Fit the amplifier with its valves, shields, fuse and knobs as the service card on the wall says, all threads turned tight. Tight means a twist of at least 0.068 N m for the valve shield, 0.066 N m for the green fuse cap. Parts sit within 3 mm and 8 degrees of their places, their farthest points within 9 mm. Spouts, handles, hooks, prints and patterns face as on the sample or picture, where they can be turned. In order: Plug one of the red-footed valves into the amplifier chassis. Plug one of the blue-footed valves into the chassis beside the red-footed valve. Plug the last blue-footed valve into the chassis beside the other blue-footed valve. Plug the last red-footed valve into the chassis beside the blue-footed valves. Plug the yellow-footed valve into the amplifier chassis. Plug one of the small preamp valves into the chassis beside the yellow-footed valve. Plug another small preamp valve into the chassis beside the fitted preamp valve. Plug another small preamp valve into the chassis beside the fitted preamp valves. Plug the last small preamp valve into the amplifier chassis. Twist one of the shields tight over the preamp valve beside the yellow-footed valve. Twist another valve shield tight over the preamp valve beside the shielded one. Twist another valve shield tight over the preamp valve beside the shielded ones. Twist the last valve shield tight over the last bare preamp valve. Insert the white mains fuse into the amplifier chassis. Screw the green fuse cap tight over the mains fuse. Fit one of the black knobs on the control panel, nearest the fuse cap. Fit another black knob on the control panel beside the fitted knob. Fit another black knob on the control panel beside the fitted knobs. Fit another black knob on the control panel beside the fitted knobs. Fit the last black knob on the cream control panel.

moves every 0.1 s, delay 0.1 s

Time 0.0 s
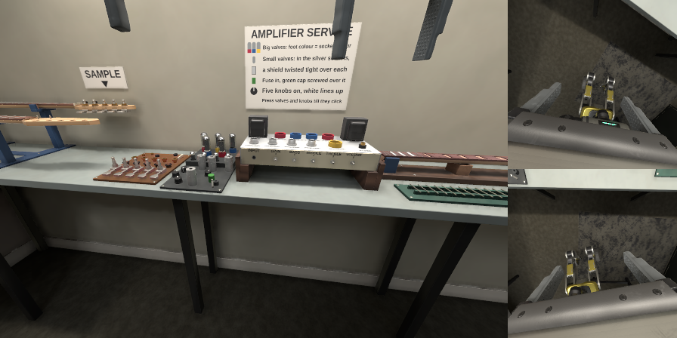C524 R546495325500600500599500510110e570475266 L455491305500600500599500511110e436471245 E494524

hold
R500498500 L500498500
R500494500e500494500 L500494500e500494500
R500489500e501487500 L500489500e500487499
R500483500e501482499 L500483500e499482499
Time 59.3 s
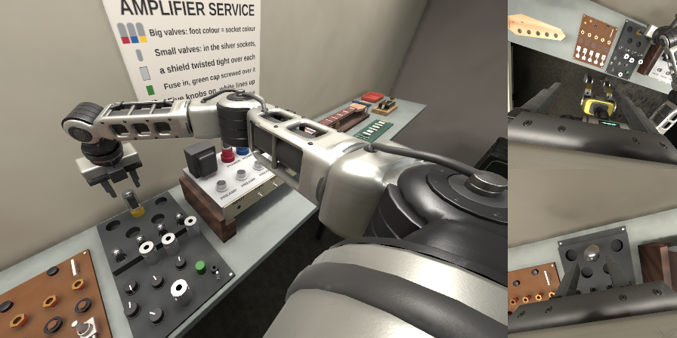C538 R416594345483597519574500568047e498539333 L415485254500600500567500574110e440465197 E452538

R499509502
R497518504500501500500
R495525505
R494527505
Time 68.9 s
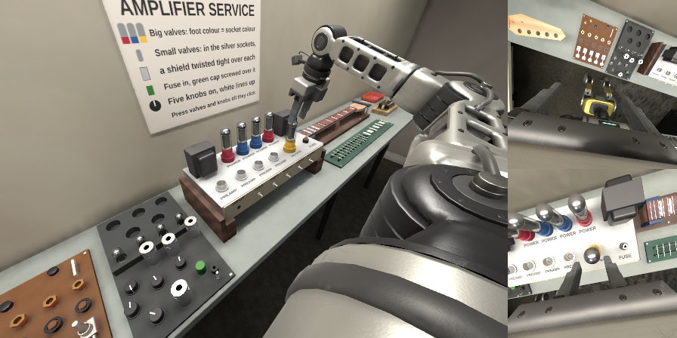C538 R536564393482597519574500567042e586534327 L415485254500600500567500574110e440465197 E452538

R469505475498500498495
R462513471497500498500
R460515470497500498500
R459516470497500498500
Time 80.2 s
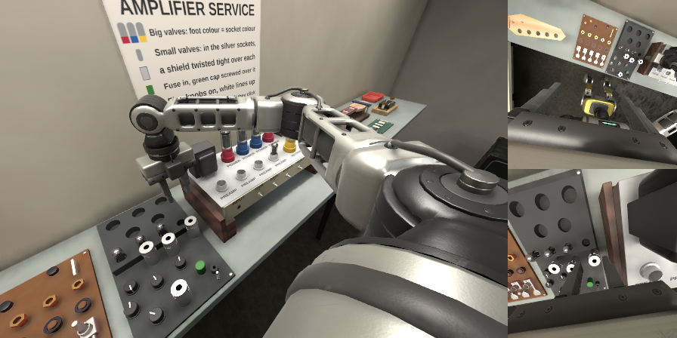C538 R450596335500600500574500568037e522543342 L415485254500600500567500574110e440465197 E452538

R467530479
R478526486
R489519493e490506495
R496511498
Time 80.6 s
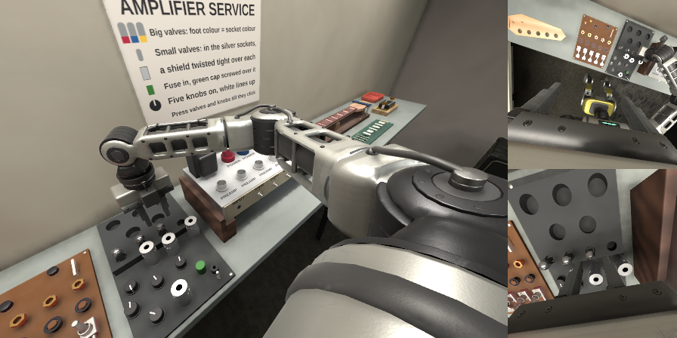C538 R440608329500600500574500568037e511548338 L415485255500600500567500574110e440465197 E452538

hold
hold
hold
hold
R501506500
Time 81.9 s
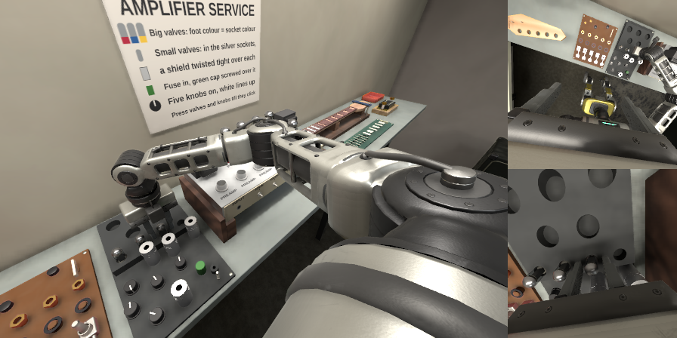C538 R440619329500600500574500567037e511554337 L415485254500600500567500574110e440465197 E452538

hold
R500500500
R500500499500500500463
hold
R500500500
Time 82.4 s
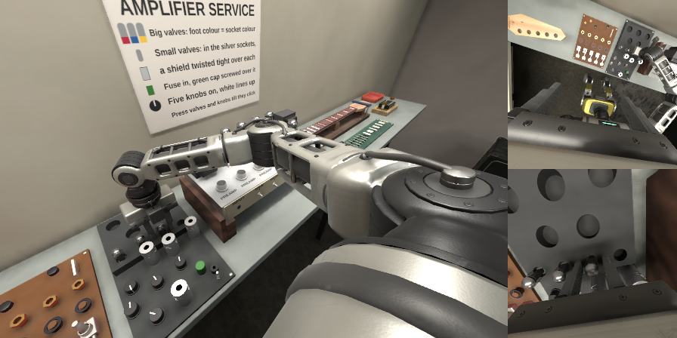C538 R440619329500600500574500567023e511554337 L415485254500600500567500574110e440465197 E452538

hold
hold
hold
R500491500
R501481500
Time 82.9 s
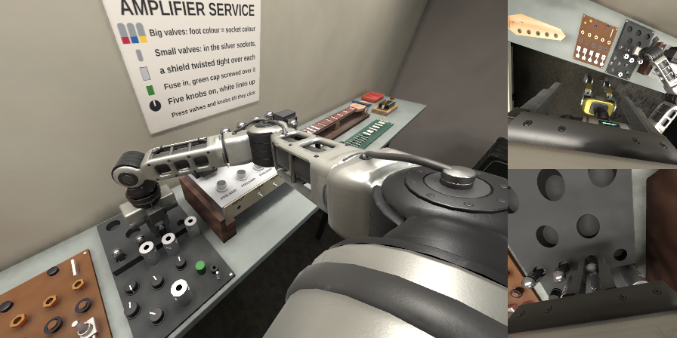C538 R440618329500600500574500567021e511553337 L415485254500600500567500574110e440465197 E452538

R503470502
R508463506e510479508
R518460513
R528462519
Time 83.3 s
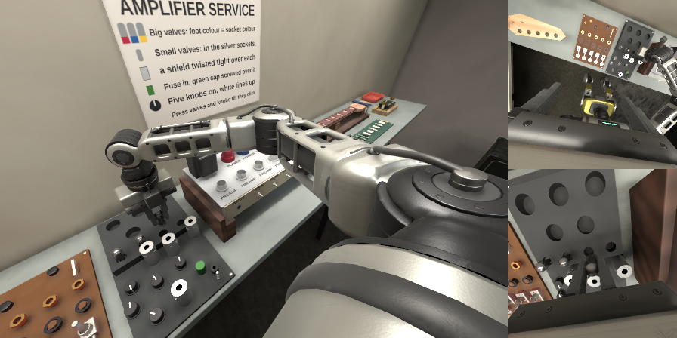C538 R444603331500600500574500567021e516545341 L415485254500600500567500574110e440465197 E452538

R535465523
R537468524
R537471525
R538475527
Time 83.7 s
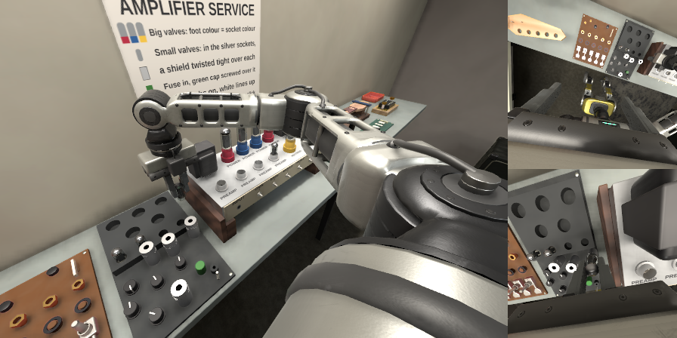C538 R460588342499600500574501567021e532540344 L415485254500600500567500574110e440465197 E452538

R540480529
R541486531
R543490531e538493497
R544493529e538492495
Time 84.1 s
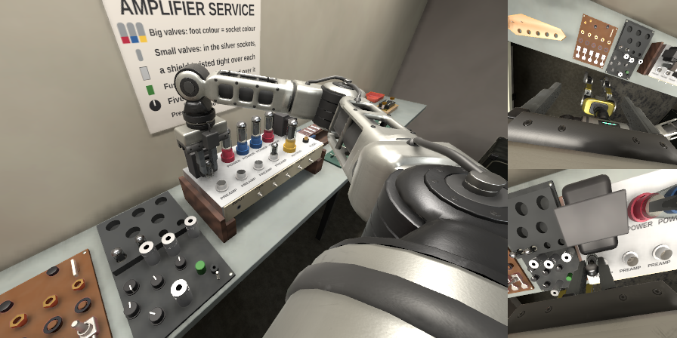C538 R478582355500600500574501567021e549537344 L415485254500600500567500574110e440465197 E452538

R546494527e537496492
R546494527
R546495526
R543497523
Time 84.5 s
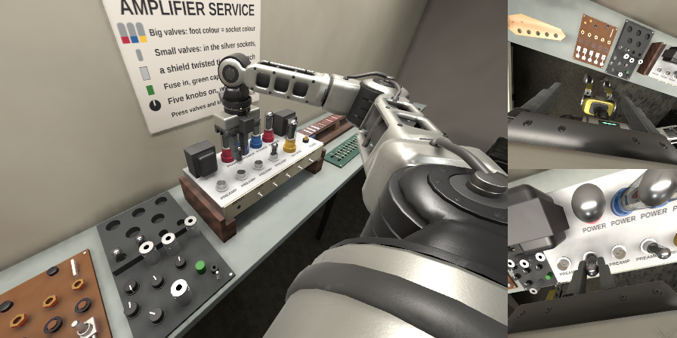C538 R498579366500600500574501567021e564535340 L415485254500600500567500574110e440465197 E452538

R530503516
R516509509
R506508504
hold
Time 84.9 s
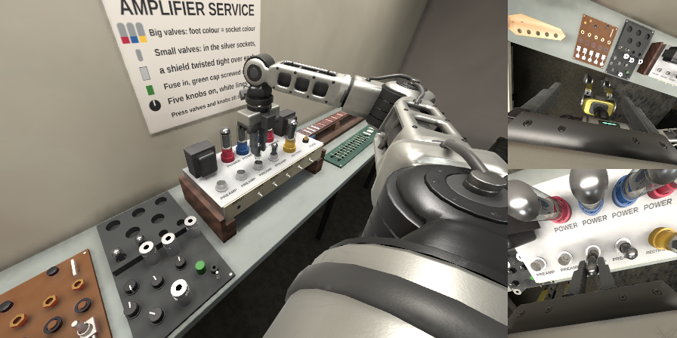C538 R507581371500600500574500567021e570536337 L415485254500600500567500574110e440465197 E452538

hold
R500499500
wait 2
R500505499
R500510499501500500500
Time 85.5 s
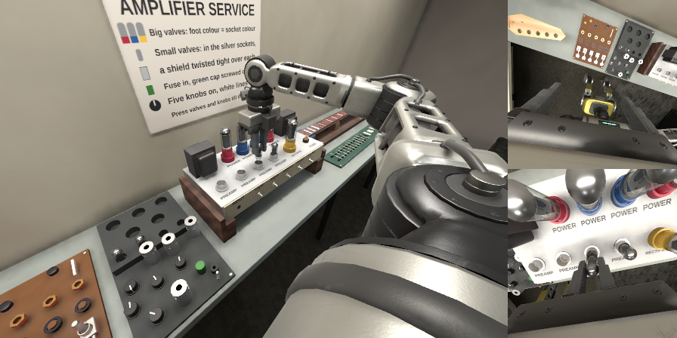C538 R507581371500600500574500567021e570536337 L415485254500600500567500574110e440465197 E452538

R501513499
R501514500
R500515500
R500515500
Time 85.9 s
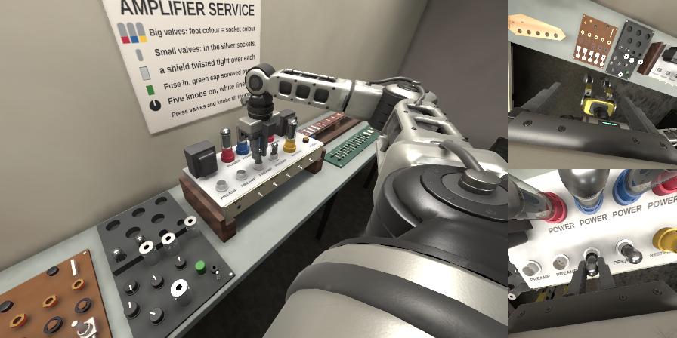C538 R507587371500600501574500567021e571537337 L415485254500600500567500574110e440465197 E452538

R500514500
R500519501
R500520501
hold
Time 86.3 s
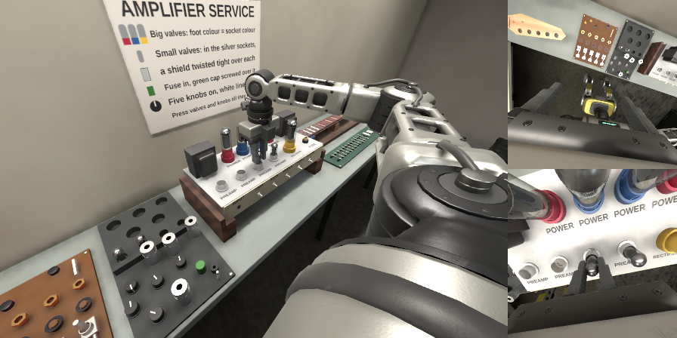C537 R507588372500600501574500567021e570538338 L415485254500600501567499574110e440465198 E452538

hold
R500512501
R500505501
R500501501
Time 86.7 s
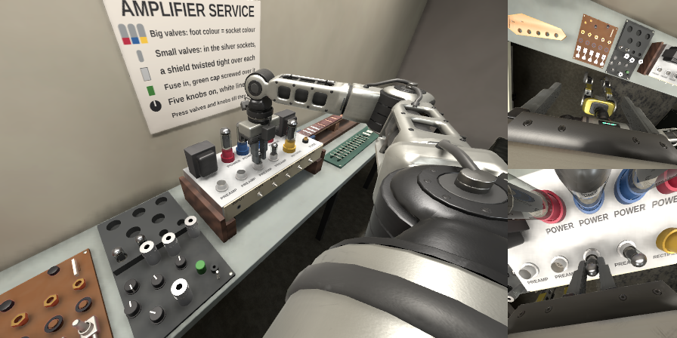C538 R507588371500600500574500567021e570537337 L415485254500600500567500574110e440465197 E452538

R500498500
hold
hold
hold
R500498501500500500510
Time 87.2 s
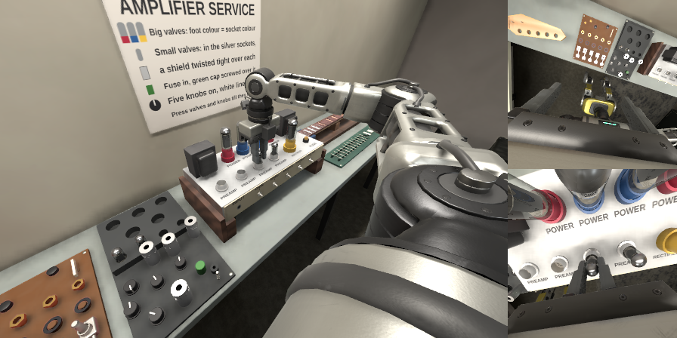C538 R507588371500600500574500567021e571537337 L415485254500600500567500574110e440465197 E452538

hold
R500498500
hold
hold
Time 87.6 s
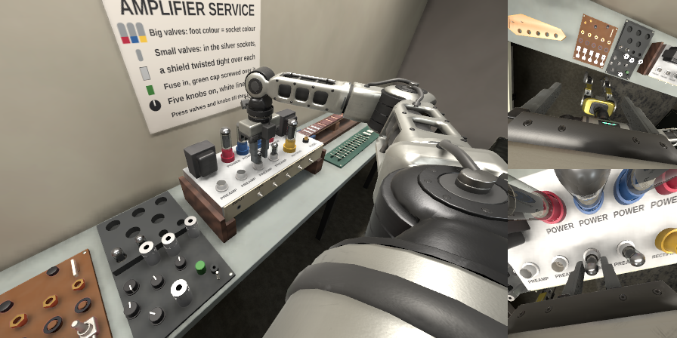C538 R507587371500600500574500567031e571537337 L415485255500600500567500574110e440465197 E452538

hold
R500493500
R500484500
R500476500
R500474499
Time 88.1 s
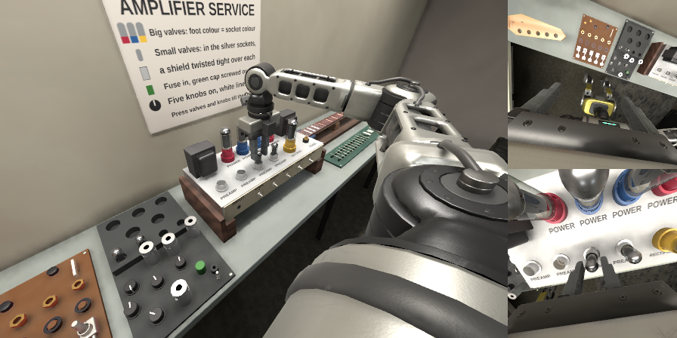C538 R507583371500600500574500567031e570536337 L415485254500600500567500574110e440465197 E452538

R491480495
R481491488500500500506e488496506
R469503481e482498508
R462513476e477501510
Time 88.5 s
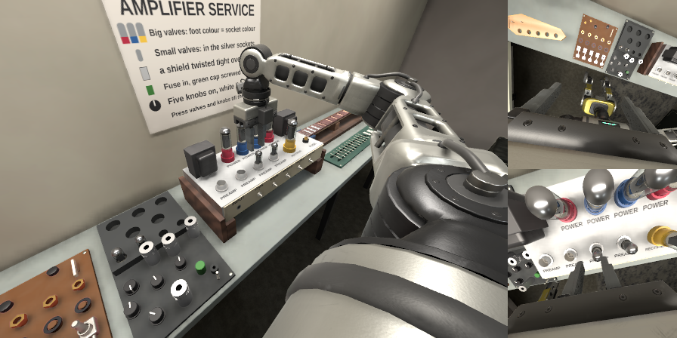C538 R501576367500600501574500567037e565535339 L415485255500600500567500574110e440465196 E452538

R459517474
R458516473
R458516472
R458516472
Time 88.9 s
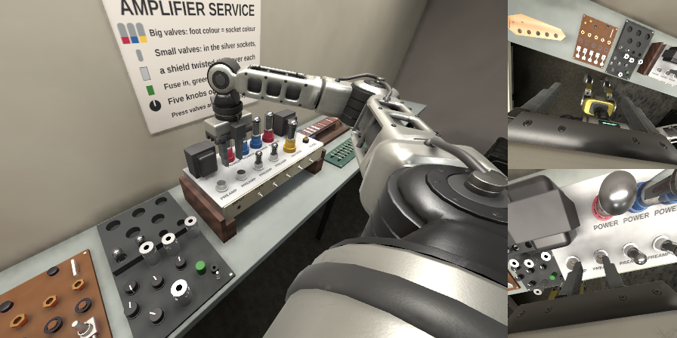C538 R483583356500600500574500567037e552537343 L415485254500600500567500574110e440465197 E452538

R458515473
R459515473e462504502
R459514472 Le499501500
R459514472
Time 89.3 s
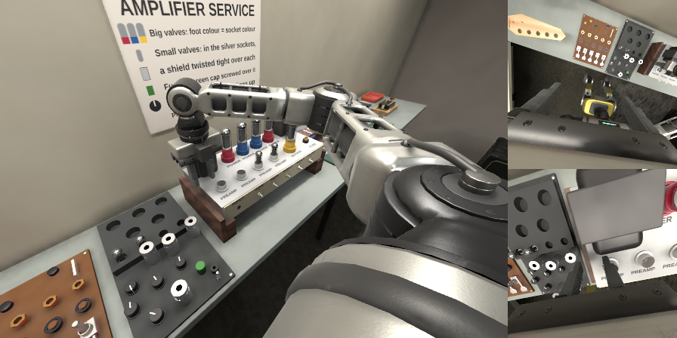C538 R465590344500600500574499567037e535541344 L415485255500600500567500574110e440465196 E452538

R459515472
R459515473e459505492
R460517472
R460518472
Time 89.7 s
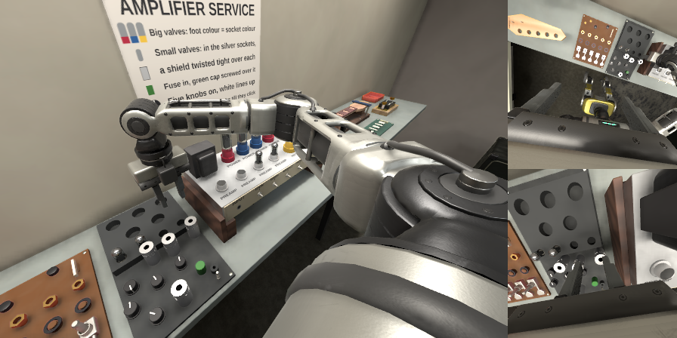C538 R447596332500600500574499567037e516543341 L415485255500600500567500574110e440465197 E452538

R462521473
R466522477
R477521485
R489517492
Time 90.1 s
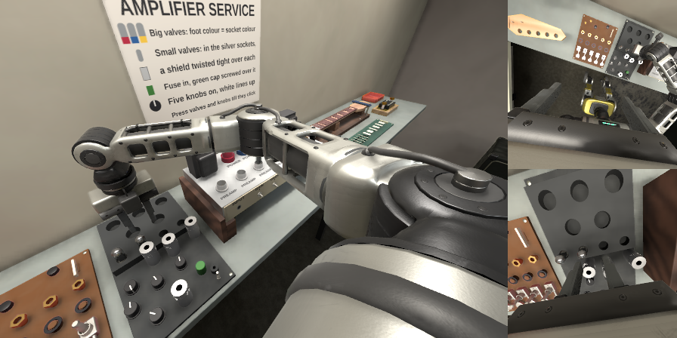C538 R432605321500600500574499567037e502548334 L415485254500600500567500574110e440465197 E452538

R497510497
hold
hold
hold
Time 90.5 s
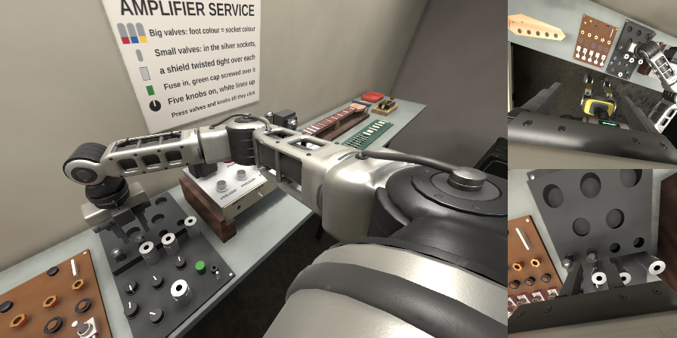C538 R430609320500600500574500567037e501550333 L415485254500600500567500574110e440465197 E452538

hold
R500506500
R500512500499499500500
R500517500
R500519500e499505498
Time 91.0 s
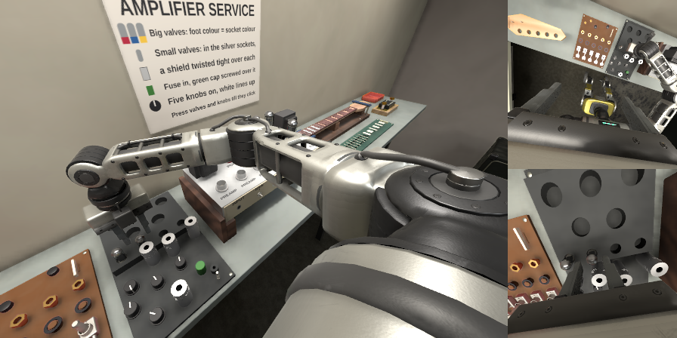C538 R430612320500600500573500568037e501552332 L415485254500600500567500574110e440465197 E452538

R500517500
R500512500
R500507500
R500504500
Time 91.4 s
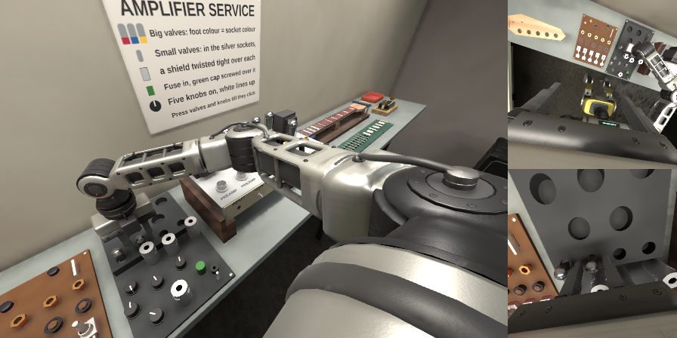C538 R430619320500600500573500568037e501554332 L415485255500600500567500574110e440465196 E452538

hold
hold
R500500500500500500463
hold
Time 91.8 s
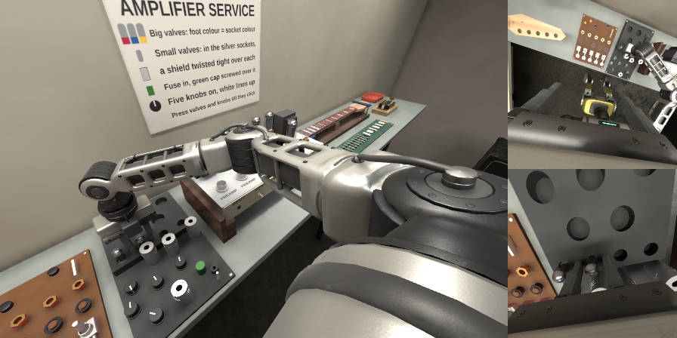C538 R430620320500600500573500568037e501554332 L415485254500600500567500574110e440465196 E452538

hold
hold
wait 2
R500492500
R500483500
